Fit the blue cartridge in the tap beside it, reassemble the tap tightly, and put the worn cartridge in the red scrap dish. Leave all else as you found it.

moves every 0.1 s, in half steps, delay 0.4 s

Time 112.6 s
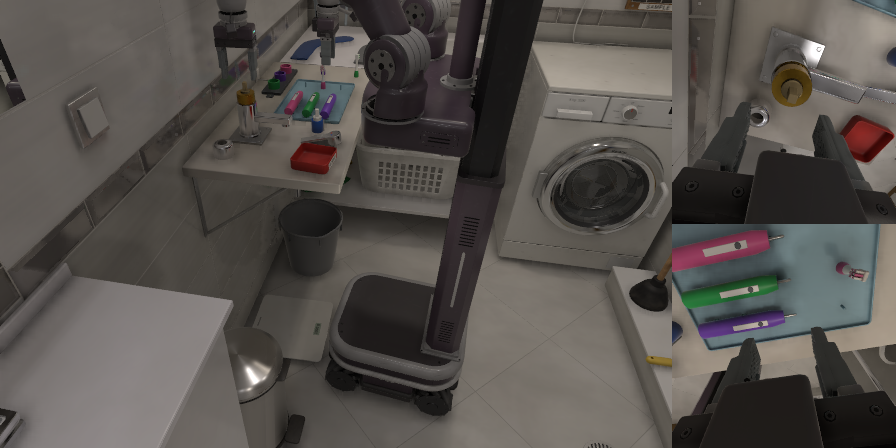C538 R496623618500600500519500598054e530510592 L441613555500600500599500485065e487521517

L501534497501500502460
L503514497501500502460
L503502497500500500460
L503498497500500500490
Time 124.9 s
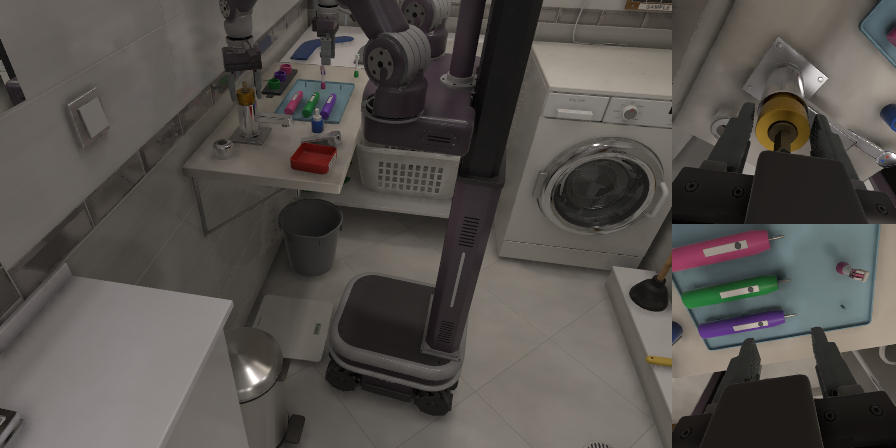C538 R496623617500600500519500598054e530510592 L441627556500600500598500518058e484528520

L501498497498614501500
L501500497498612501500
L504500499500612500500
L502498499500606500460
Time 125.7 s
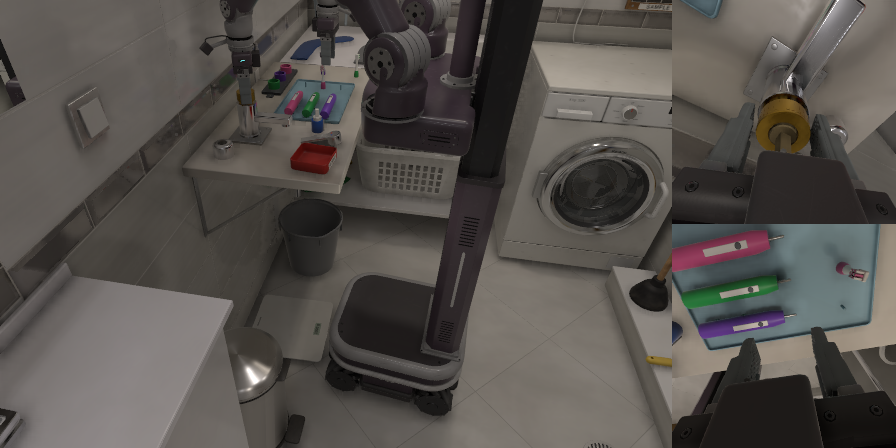C538 R496623618500600500519500598054e530510592 L441628556500600500507500400055e484528521

L499498498500452500490
L501496497500410500500
L501496497500390500500
L501496497501386502500
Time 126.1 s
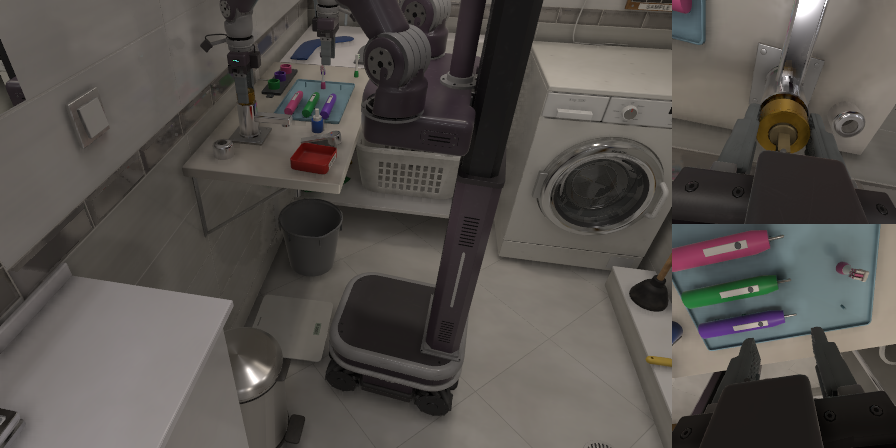C538 R496623618500600500519500598054e530510592 L441628556500600500488500401047e484528521

L501498497501388502500
L501498497503388501500
L501498497503386501500
L501498496501386502500
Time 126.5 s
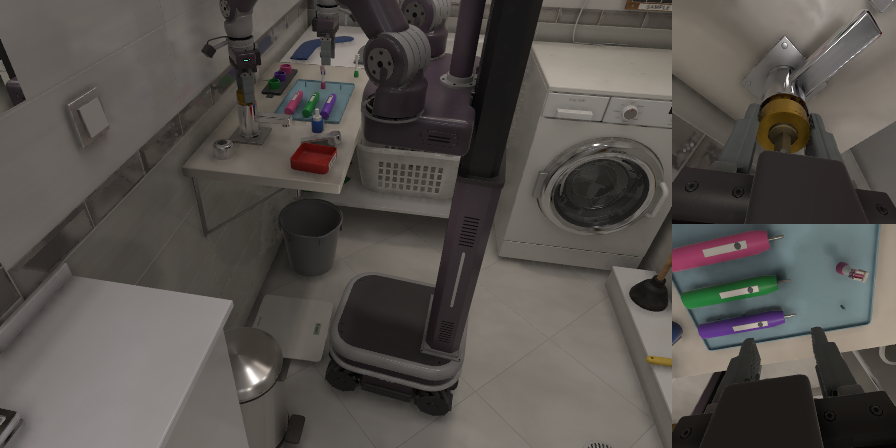C538 R496623618500600500519500598054e530510592 L441628556500600500550500413047e484528521

L503498495501386502500
L503498495501388502500
L503498497501388502500
L503498497501388502500
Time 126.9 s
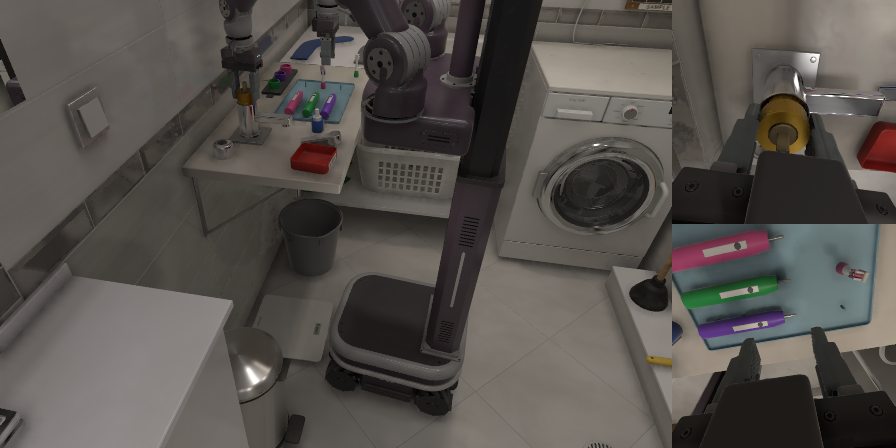C538 R496623618500600500519500598054e530510592 L441628556501600500598499480047e484528521

L503498497501388502500
L505498496501386502500
L505498496501386502500
L505498496501388502500
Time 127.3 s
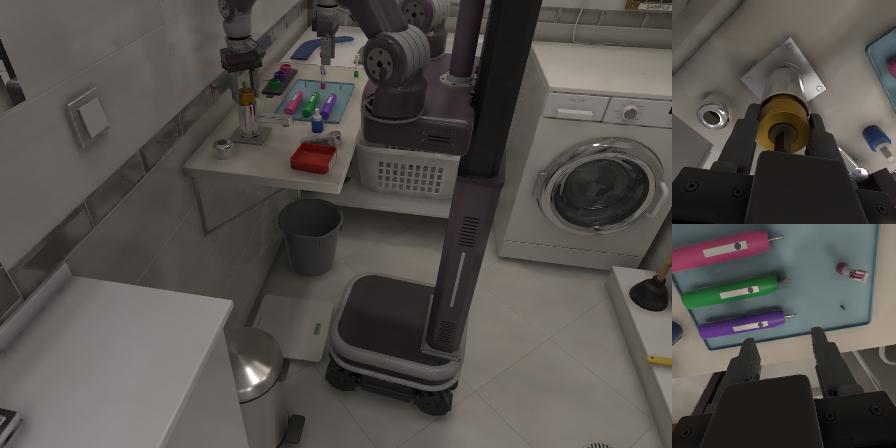C538 R495623618500600500519500598054e530510592 L441628556501600500581499559047e484528521

L506498498501388502500
L506498498500388500500
L506498498500386500500
L506498498500386500500
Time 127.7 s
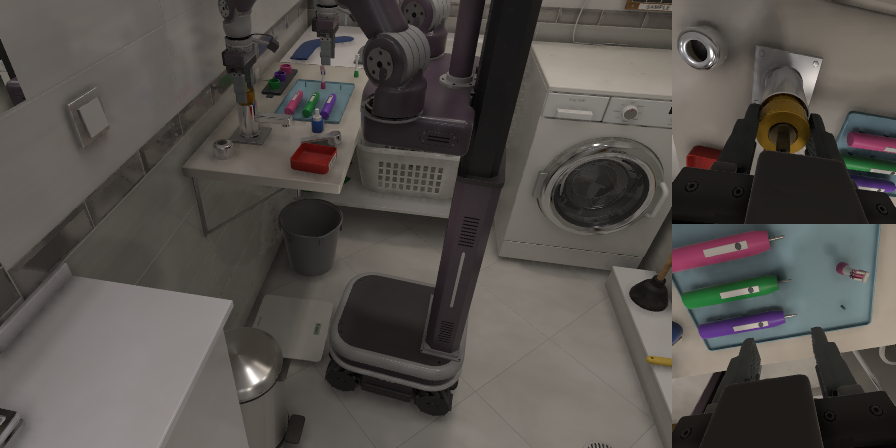C538 R495623618500600500519500598054e530510592 L441627556501600500509500600047e484528520

L504498499500386500500
L504498501501388502500
L504498501501388502500
L504498501501388502500
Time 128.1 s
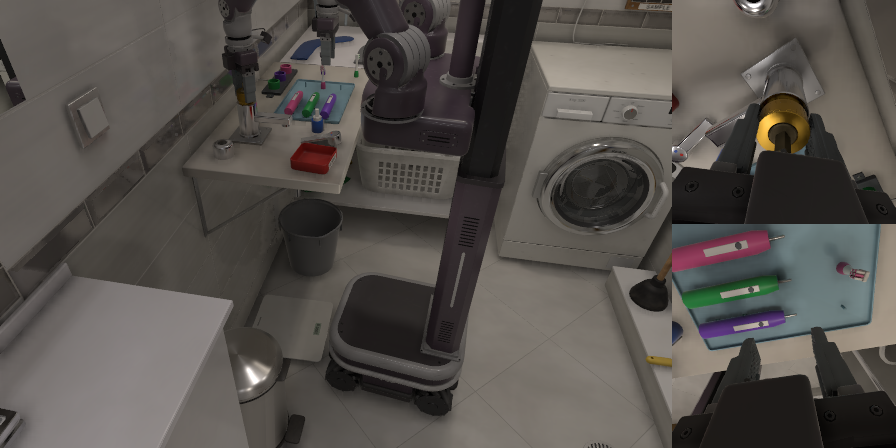C538 R496623617500600500519500598054e530510592 L441627556500600500432500573047e484528520

L503498501501388502500
L503498501501394502500
L503498501501434502500
hold
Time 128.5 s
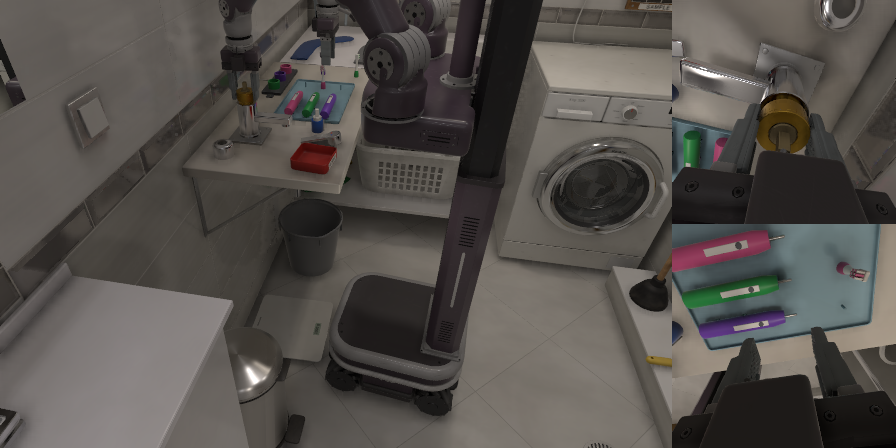C538 R496623617500600500519500598054e530510592 L441627556501600500401501487047e484528520

hold
hold
L502498499501500502510
hold
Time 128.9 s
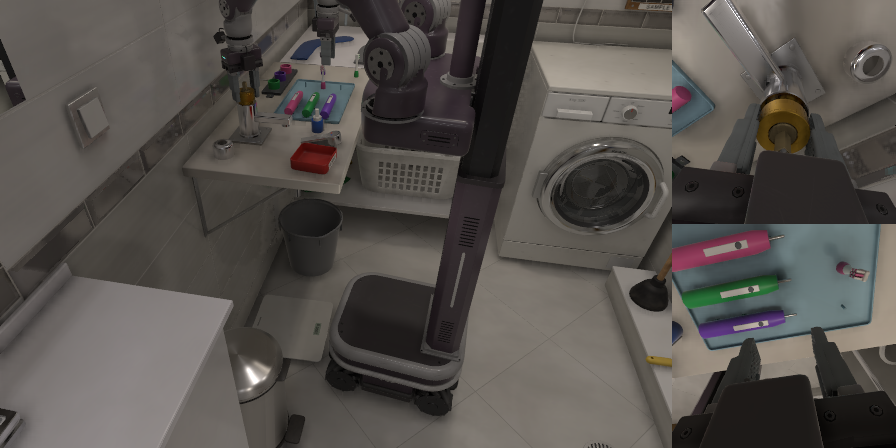C538 R496623617500600500519500598054e530510592 L441627556501600500419500441047e484528520

hold
hold
L501498497500526500500
L501498497500570500500
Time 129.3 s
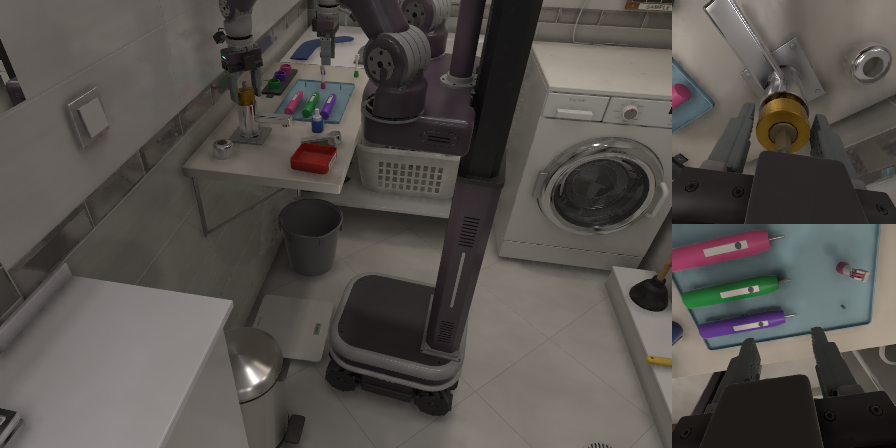C538 R496623618500600500519500598054e530510592 L441627556500600500420500440057e484528520

L501498497500602500500
L501500497500612500500
L502500499500612500500
L502498499498612501500
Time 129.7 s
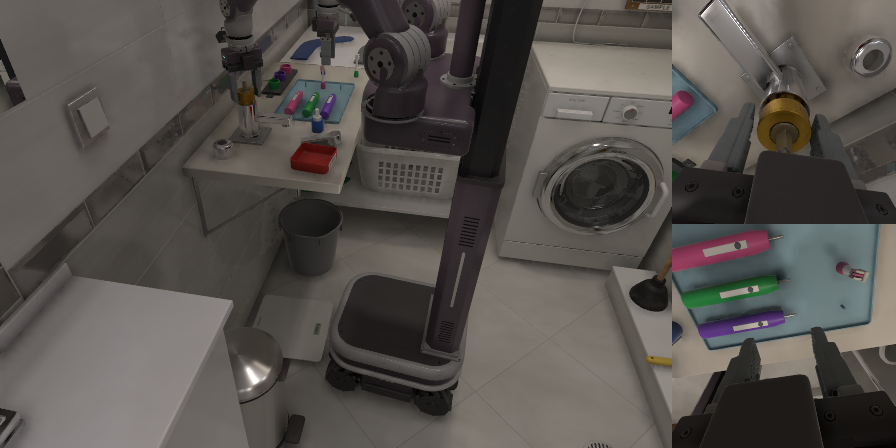C538 R496623618500600500519500598054e530510592 L441627556500600500412500453057e484528520

L501498497498612501500
L501498497500612500500
L501498497499612498500
L501498497499612498500
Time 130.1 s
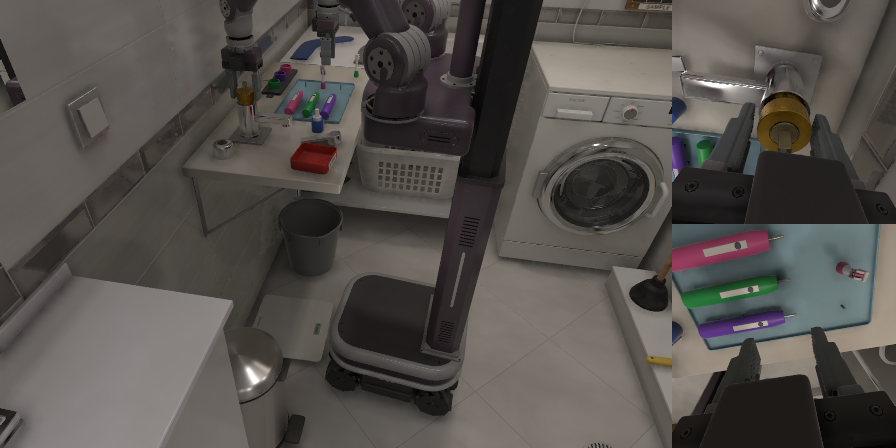C538 R496623618500600500519500598054e530510592 L441627556500600500406500533057e484528520

L501498497500614500500
L501498497500612500500
L501498497500612500500
L501498497500612500500
